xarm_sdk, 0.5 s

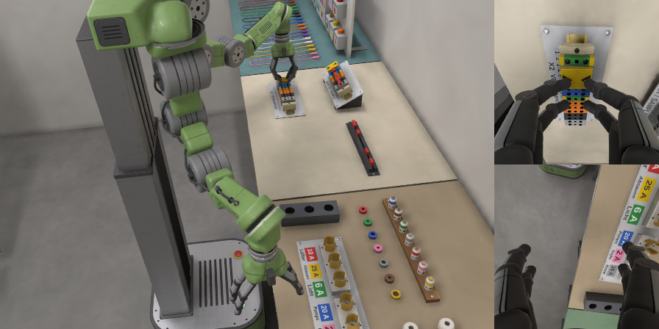R 220 -561 142, 0 0 -100, 98 22 0, 126, tips 18 -74 147, 18 74 147, -18 74 147, -18 -74 147. L 411 485 78, 1 -19 -98, 100 0 1, 18, tips 19 18 146, 18 -16 145, -18 -18 146, -18 18 146. Base. Camera 190 -1174 1057, 2 76 -65, 99 -8 -7
right.set_servo_cartesian([220.1, -561.4, 141.7, 179.9, -0.2, 102.5])
right.set_gripper_position(850)
right.move_thumb(18.4, -73.9, 146.7)
right.move_index(18.4, 73.7, 146.7)
right.move_middle(-18.4, 73.7, 146.7)
right.move_ring(-18.4, -73.7, 146.7)
left.set_servo_cartesian([410.8, 485.2, 77.8, 179.7, 10.9, 90.1])
left.set_gripper_position(118)
left.move_thumb(18.6, 17.6, 146.1)
left.move_index(18.4, -15.9, 145.4)
left.move_middle(-18.4, -18.4, 146.3)
left.move_ring(-18.4, 18.5, 146.5)
base.move(0.0, 0.0, 0.0)

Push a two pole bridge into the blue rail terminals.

right.set_servo_cartesian([220.4, -560.3, 142.4, 179.9, -0.2, 102.5])
right.move_index(18.4, 73.6, 146.7)
right.move_middle(-18.4, 73.6, 146.7)
right.move_ring(-18.4, -73.6, 146.7)
left.set_servo_cartesian([448.5, 420.8, 97.5, 180.0, 11.3, 90.2])
left.set_gripper_position(250)
left.move_thumb(18.6, 26.6, 146.6)
left.move_index(18.4, -26.7, 146.8)
left.move_middle(-18.4, -25.2, 146.2)
left.move_ring(-18.4, 25.3, 146.4)
